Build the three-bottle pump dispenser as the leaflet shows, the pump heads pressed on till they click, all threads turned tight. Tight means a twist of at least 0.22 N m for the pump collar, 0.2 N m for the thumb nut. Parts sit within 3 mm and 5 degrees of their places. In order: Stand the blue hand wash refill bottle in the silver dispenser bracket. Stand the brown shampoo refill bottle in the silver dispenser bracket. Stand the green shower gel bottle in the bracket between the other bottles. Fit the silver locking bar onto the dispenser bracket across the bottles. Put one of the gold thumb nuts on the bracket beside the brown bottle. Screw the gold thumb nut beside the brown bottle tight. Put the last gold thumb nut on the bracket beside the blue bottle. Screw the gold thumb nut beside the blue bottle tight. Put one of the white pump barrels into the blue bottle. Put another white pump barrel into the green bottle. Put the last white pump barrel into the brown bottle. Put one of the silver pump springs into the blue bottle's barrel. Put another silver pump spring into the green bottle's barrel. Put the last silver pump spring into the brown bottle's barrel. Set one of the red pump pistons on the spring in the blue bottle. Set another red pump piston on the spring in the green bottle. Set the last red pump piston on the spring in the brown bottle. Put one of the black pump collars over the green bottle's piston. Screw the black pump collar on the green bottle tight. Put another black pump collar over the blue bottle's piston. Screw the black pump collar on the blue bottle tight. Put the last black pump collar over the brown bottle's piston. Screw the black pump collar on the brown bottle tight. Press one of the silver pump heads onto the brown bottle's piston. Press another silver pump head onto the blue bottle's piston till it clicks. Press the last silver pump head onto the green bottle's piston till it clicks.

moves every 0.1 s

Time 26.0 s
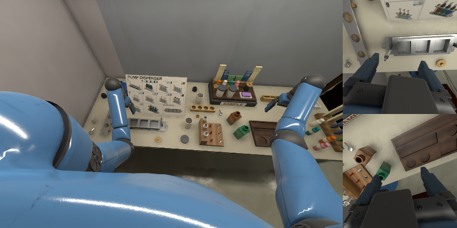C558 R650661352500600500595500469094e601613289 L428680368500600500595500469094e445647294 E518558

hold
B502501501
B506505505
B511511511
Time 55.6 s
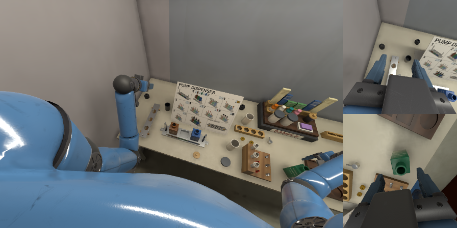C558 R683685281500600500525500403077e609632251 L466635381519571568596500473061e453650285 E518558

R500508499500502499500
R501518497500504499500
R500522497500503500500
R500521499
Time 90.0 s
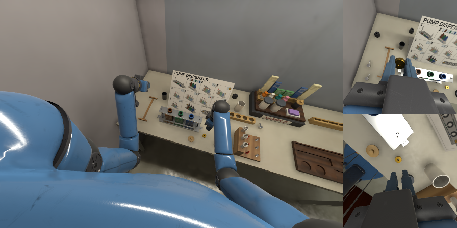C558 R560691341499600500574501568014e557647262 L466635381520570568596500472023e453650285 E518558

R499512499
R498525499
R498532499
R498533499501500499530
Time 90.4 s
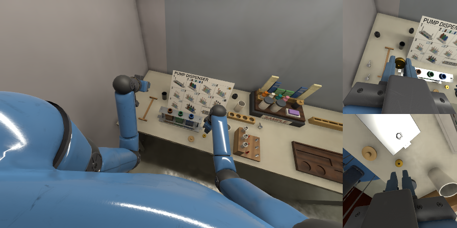C558 R559702341500600500574500568014e557647261 L466635381520570568596500472023e453650285 E518558

R498527498
R499518499
R500509499
hold
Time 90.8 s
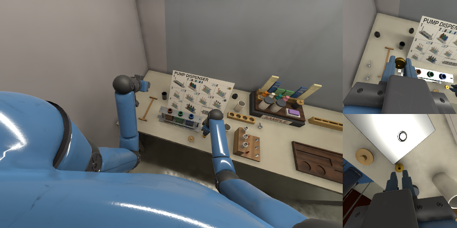C558 R559709340500600500574500568014e556648260 L466635381520570568596500472023e453650285 E518558

hold
hold
hold
hold
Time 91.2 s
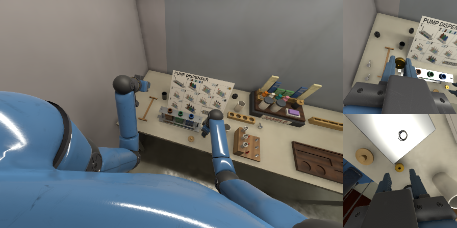C558 R559709340500600500574499568044e556648260 L466635381520570568596500472023e453650285 E518558

R499515500
R499530500499500501500
R499528500
R500519501500500500470
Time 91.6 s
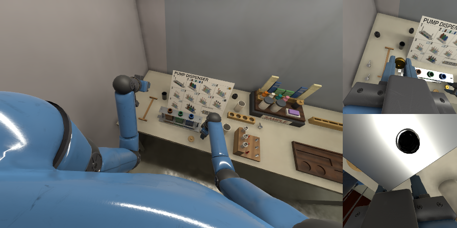C558 R558719340499600499574501568044e556647262 L466635381520571568596500472023e453650285 E518558

R500510500
R500503500
hold
R500500499
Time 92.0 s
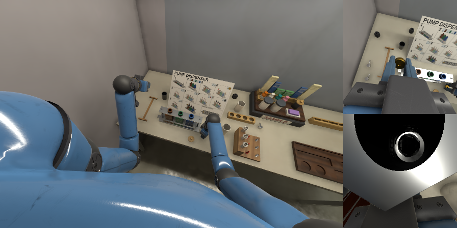C558 R559721340500600499574501568025e556647262 L466635381520570568596500472023e453650285 E518558

hold
R500500500
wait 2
R500486500 L507514500492495498500
R500470500 L514531500484489495500
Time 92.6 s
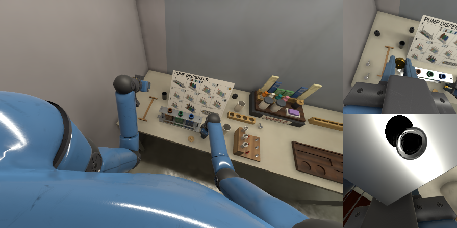C558 R559719340500600500574500568025e556647262 L467637381518573565597497475023e454650286 E518558

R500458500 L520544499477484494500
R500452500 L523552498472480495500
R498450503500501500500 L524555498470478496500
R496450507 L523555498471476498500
